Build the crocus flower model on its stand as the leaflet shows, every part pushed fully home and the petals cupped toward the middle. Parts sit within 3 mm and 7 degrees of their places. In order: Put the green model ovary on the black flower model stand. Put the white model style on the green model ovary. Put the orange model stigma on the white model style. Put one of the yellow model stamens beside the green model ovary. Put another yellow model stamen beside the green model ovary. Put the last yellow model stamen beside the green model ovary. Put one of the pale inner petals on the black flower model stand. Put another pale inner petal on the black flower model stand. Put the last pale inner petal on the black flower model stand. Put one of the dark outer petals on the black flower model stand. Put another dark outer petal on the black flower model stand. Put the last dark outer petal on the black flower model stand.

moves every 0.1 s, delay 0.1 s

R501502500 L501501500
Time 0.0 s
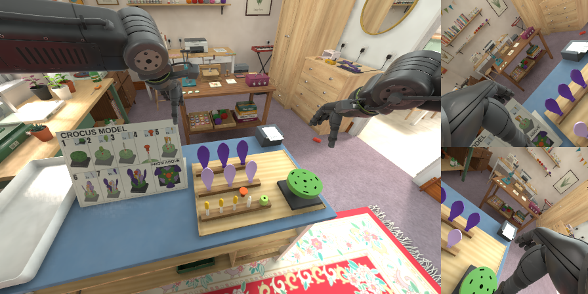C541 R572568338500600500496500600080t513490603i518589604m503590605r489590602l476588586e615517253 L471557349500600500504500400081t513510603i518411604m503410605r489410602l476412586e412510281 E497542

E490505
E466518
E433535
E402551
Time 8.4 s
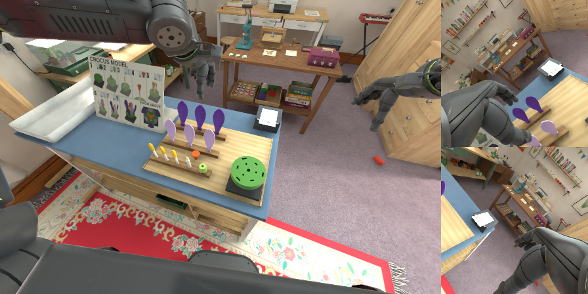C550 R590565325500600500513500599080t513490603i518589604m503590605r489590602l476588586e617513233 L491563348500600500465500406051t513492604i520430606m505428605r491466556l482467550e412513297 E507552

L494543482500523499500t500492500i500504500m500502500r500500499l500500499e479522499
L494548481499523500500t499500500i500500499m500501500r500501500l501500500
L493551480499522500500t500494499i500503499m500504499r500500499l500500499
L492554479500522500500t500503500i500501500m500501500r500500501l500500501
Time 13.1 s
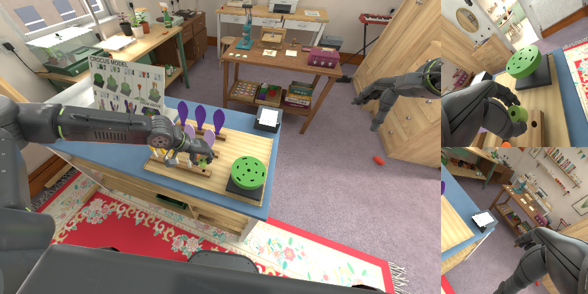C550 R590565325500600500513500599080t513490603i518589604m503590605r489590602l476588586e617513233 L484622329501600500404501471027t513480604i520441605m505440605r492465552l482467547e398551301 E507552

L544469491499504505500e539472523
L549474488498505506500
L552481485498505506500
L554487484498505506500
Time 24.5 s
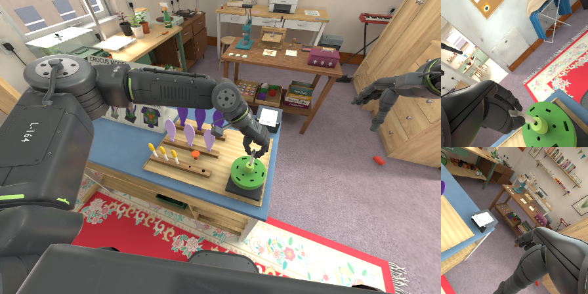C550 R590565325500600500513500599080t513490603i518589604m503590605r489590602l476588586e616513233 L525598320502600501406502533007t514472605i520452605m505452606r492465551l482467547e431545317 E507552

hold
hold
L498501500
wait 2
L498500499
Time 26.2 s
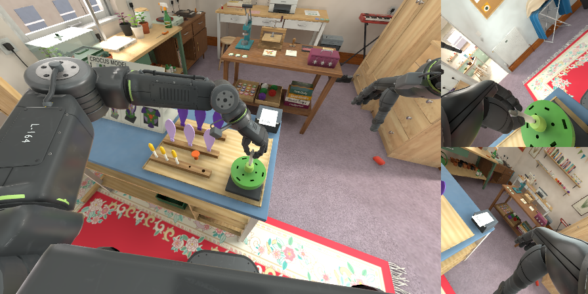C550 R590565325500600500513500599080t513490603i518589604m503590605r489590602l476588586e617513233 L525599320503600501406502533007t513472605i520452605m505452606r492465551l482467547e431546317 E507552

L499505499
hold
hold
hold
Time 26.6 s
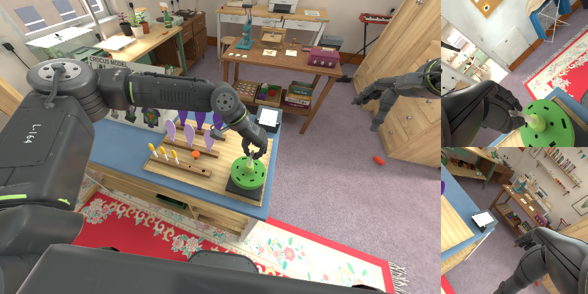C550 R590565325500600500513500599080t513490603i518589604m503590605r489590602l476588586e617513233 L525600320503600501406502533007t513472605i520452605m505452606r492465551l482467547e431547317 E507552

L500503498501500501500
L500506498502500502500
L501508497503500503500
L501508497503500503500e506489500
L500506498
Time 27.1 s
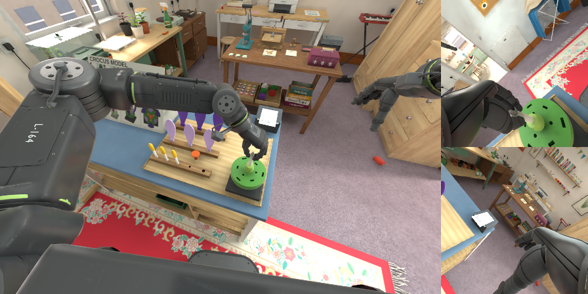C550 R590565325500600500513500599080t513490603i518589604m503590605r489590602l476588586e617513233 L525602320501600502406500533007t513472605i520452605m505452606r492465551l482467547e432546317 E507552

hold
hold
hold
hold
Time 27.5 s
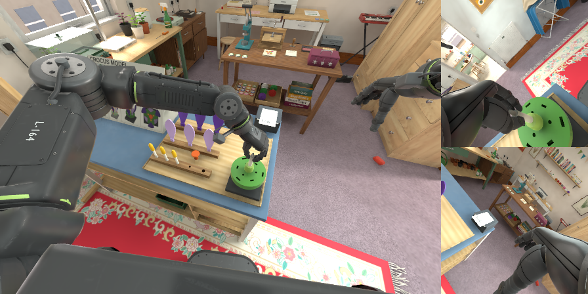C550 R590565325500600500513500599080t513490603i518589604m503590605r489590602l476588586e617513233 L525603320499600504406498533007t513472605i520452605m505452606r492465551l482467547e433545317 E507552

Lt500497499i500501500m500501500
L499501499t500501500i500500501m500500501
Li500499500m500499500
Lt500502500i500498500m500498500
L499500499t500502500i500497499m500497499
L499499499t500503500i500497500m500497500
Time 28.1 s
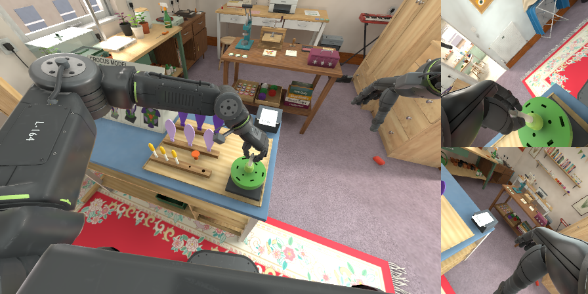C550 R590565325500600500513500599080t513490603i518589604m503590605r489590602l476588586e616513233 L525603320499600504406498533010t513473605i520451605m505451606r492465551l482467547e433545317 E507552

L499491498t500505500i500494500m500493500r500500501l500500501
L498481499t500501500i500498501m500497500r500500502
L494472501t500505499i500493500m500493499
L487470506t500509499i500489500m500490499r500500502l500500501
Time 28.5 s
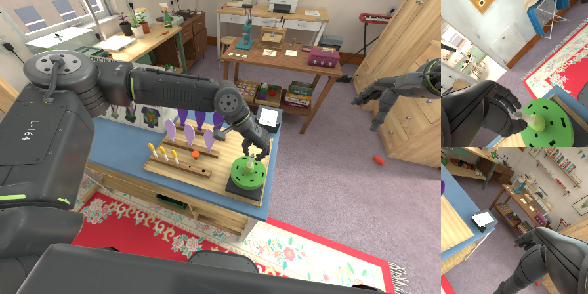C550 R590565325500600500513500599080t513490603i518589604m503590605r489590602l476588586e616513233 L525599320499600504406498533019t513477605i520446606m505445606r492465553l482467548e433543317 E507552

L473479514499499500500t500514500i500486500m500486500l500500501e477490492
L459493521499498500500t500511500
L451511524499497500500t500506500r500500501l501500501
L449524524499497500500i500498500
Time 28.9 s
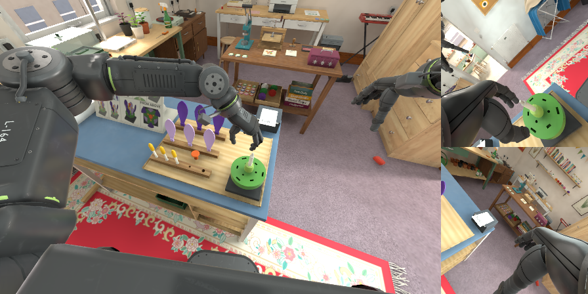C550 R590565325500600500513500599080t513490603i518589604m503590605r489590602l476588586e616513233 L515592326499600503405498531045t513489605i520432606m505432605r492465554l482467549e425541315 E507552

L450532523499497500500r500501501e467518488
L451533522499497500500e470516487
L451533522499497500500e472515486
L451534522e476517487
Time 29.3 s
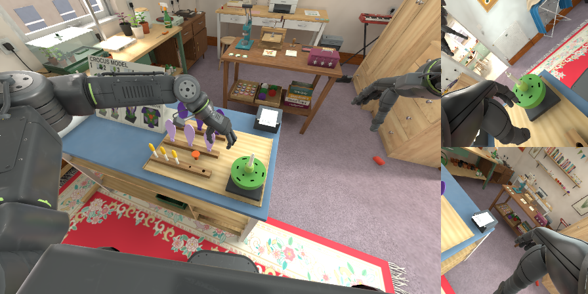C550 R590565325500600500513500599080t513490603i518589604m503590605r489590602l476588586e617513233 L498603334500600502404499528047t513490604i520431606m505431605r492466555l482467550e412548310 E507552

L451535522499497501500e479516487
L453536522e484516489
L459541521500497500500e489517492
L467545519500498500500e496517496
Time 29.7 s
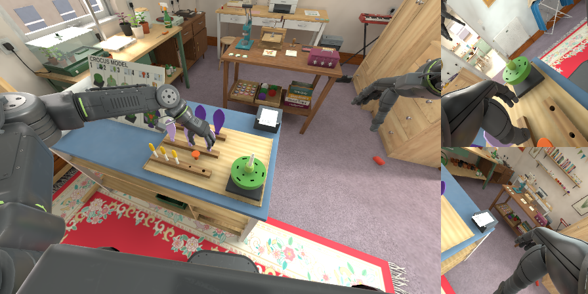C550 R590565325500600500513500599080t513490603i518589604m503590605r489590602l476588586e617513233 L483614342500600501403499525047t513490604i520431606m505431605r492466555l482467550e404556306 E507552

L478544514500498500500
L489536509
L496522504
L499510501
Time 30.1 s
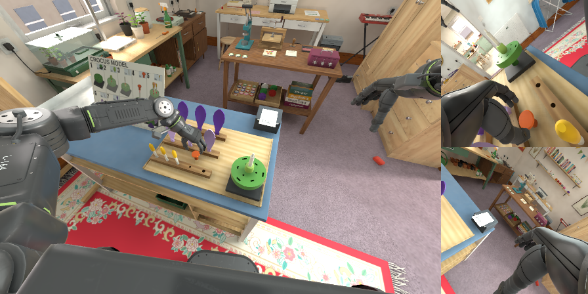C550 R590565325500600500513500599080t513490603i518589604m503590605r489590602l476588586e617513233 L474630348500600500403500523047t513490604i520431606m505431605r492466555l482467550e404563305 E507552

hold
hold
L500501499
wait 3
L501501499
hold
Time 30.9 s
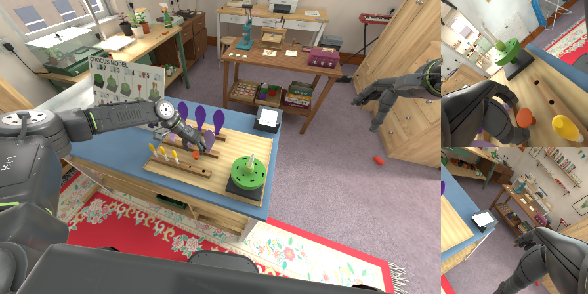C550 R590565325500600500513500599080t513490603i518589604m503590605r489590602l476588586e617513233 L474631348500600501403500523047t513490604i520431606m505431605r492466555l482467550e405565305 E507552

hold
hold
L499507499
L499514499499500500500
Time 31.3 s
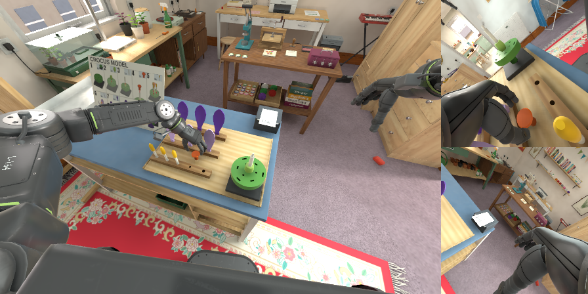C550 R590565325500600500513500599080t513490603i518589604m503590605r489590602l476588586e617513233 L474631348500600501403500523047t513490604i520431606m505431605r492466555l482467550e405565305 E507552

L499518499
L499517500t500497500i500503500m500503500
L499513500t500491500i500508500m500509500
L500508500t500498500i500501500m500501500
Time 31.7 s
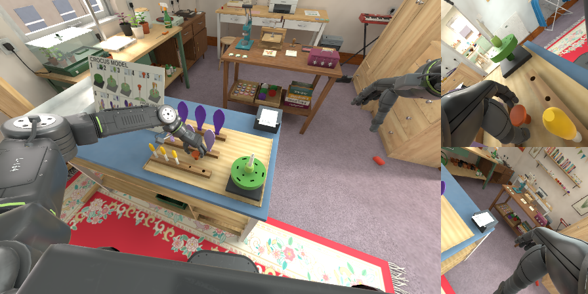C550 R590565325500600500513500599080t513490603i518589604m503590605r489590602l476588586e617513233 L474637348500600499403500523044t513489604i520433606m505432605r492466555l482467550e406568306 E507552

L500504499t500495500i500502500m500502500r500500499l500500499
Li500504500m500504500r499500500l500500501
Lt500496500
L500499499t500496500i500506500m500506500r500500501l500500501
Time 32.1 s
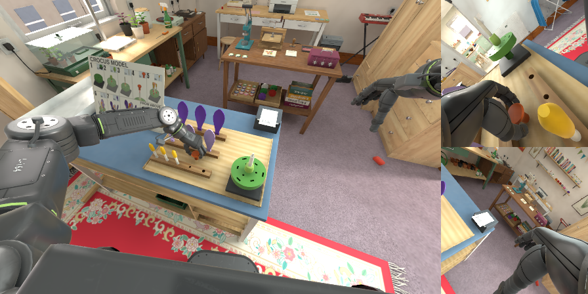C550 R590565325500600500513500599080t513490603i518589604m503590605r489590602l476588586e617513233 L474638348500600500403500523033t513484604i520438606m505438606r492466555l482467550e406569306 E507552

L500490499t500496500
L500480499i500503499m500502499r500500499l500500499
L499474499m500502499r500500498l500500498e494480500
L499473500t500496499i500503499m500503499
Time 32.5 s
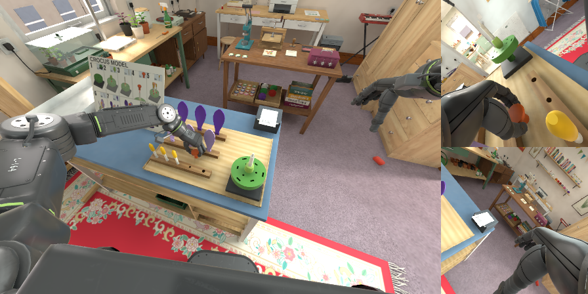C550 R590565325500600500513500599080t513490603i518589604m503590605r489590602l476588586e617513233 L474634348500600500403500523027t513481605i520442605m505442605r492466555l482467550e406567305 E507552

L499482500r500500498l500500498
L500491500
Lr500499498
hold
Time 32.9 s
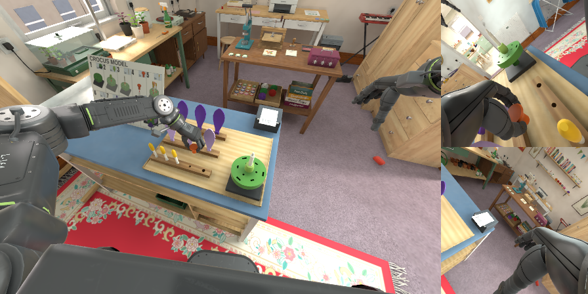C550 R590565325500600500513500599080t513490603i518589604m503590605r489590602l476588586e617513233 L474627348500600500403500523024t513480604i520443605m505443605r492466553l482467548e404562305 E507552

Lt500498500
L501499498
L506490494
L514478488500501499500
L524466482
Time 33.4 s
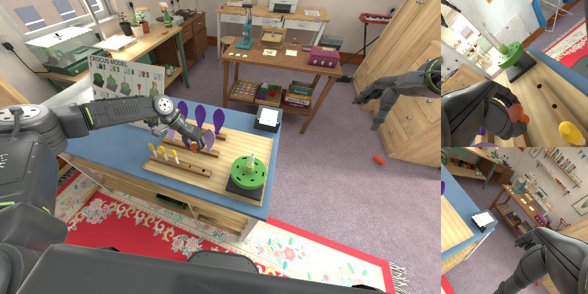C550 R590565325500600500513500599080t513490603i518589604m503590605r489590602l476588586e617513233 L474626348500600500403500523024t513480604i520444605m505443605r492465552l482467547e404561305 E507552

L533459478499502498500
L541458476499503498500e510477507
L545460476499503498500e517475511
L548462476499503497500e520476512
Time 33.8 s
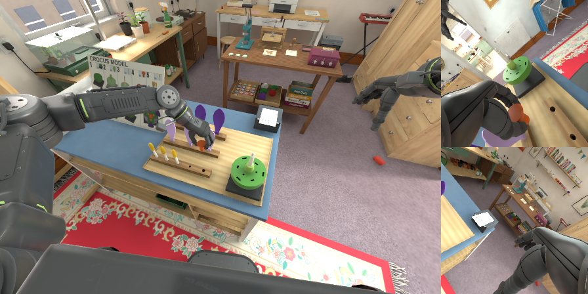C550 R590565325500600500513500599080t513490603i518589604m503590605r489590602l476588586e617513233 L485612341501600499403501525024t513480604i520444605m505443605r492465552l482467547e405556306 E507552

L549464475499504497500e524479513
L549465474498504497500e527478513
L550466473499503497500
L551469473499502498500
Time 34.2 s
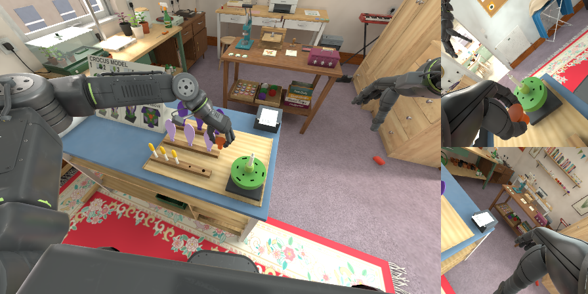C550 R590565325500600500513500599080t513490603i518589604m503590605r489590602l476588586e617513233 L503599332504600498405504529024t513480604i520444605m505443605r492465552l482467547e413549311 E507552

L550473473499502498500
L542484476499502498500
L532496480499502497500e526492507
L518502487
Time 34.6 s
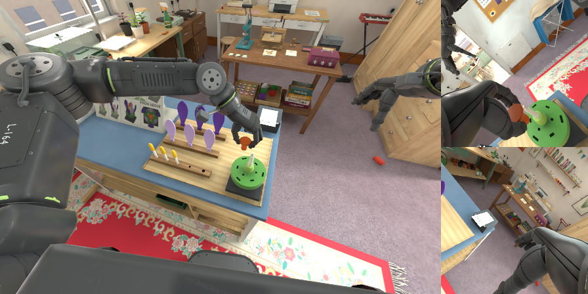C550 R590565325500600500513500599080t513490603i518589604m503590605r489590602l476588586e616513233 L519590324505600497405506532024t513480604i520444605m505443605r492465552l482467547e425543315 E507552

hold
hold
hold
hold
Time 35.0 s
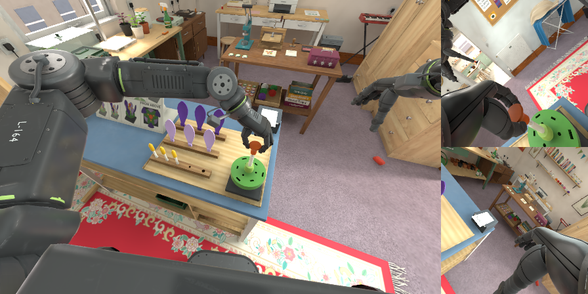C550 R590565325500600500513500599080t513490603i518589604m503590605r489590602l476588586e616513233 L525590319507600496406508533024t513480604i520444605m505443605r492465552l482467547e429543316 E507552

hold
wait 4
L498501500
L498502500
L498503500
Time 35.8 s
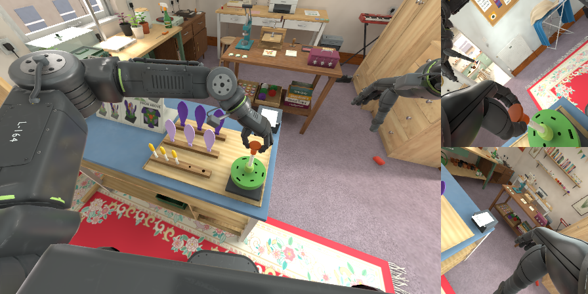C550 R590565325500600500513500599080t513490603i518589604m503590605r489590602l476588586e617513233 L525590320508600496406509533024t513480604i520444605m505443605r492465552l482467547e429543316 E507552

L499504499
L499504499
L499504499
L499504499
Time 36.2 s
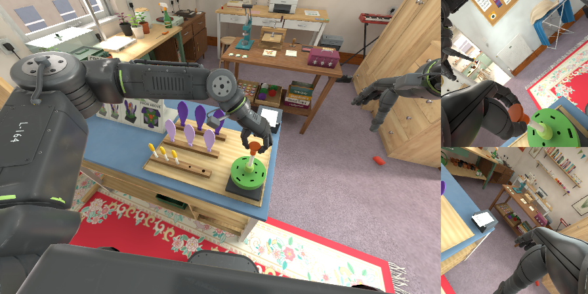C550 R590565325500600500513500599080t513490603i518589604m503590605r489590602l476588586e617513233 L525591320508600496406509533024t513480604i520444605m505443605r492465552l482467547e429543316 E507552

L499505499
hold
hold
hold
